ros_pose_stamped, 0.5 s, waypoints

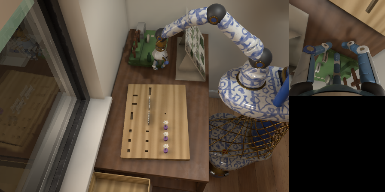R 593 -114 98, 6 -1 -100, 100 1 6, 30, tips 0 -23 147, 20 11 147, -20 11 147. Base. Camera 485 1036 1299, 11 -60 -79, -99 -13 -4
pose: {position: {x: 0.5927, y: -0.1137, z: 0.0978}, orientation: {x: 0.703, y: 0.710, z: 0.018, w: 0.026}}
gripper: {position: 0.0301}
thumb: {thumb_x: 0.0000, thumb_y: -0.0230, thumb_z: 0.1470}
index: {index_x: 0.0201, index_y: 0.0114, index_z: 0.1470}
middle: {middle_x: -0.0198, middle_y: 0.0115, middle_z: 0.1471}
base: {forward: 0.0000, left: 0.0000, turn_left: 0.000}

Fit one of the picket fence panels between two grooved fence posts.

pose: {position: {x: 0.6059, y: 0.0860, z: 0.0912}, orientation: {x: 0.688, y: 0.725, z: 0.007, w: 0.012}}
gripper: {position: 0.0300}
thumb: {thumb_x: 0.0000, thumb_y: -0.0235, thumb_z: 0.1470}
index: {index_x: 0.0200, index_y: 0.0115, index_z: 0.1470}
middle: {middle_x: -0.0197, middle_y: 0.0115, middle_z: 0.1471}
base: {forward: 0.0000, left: 0.0002, turn_left: 0.000}
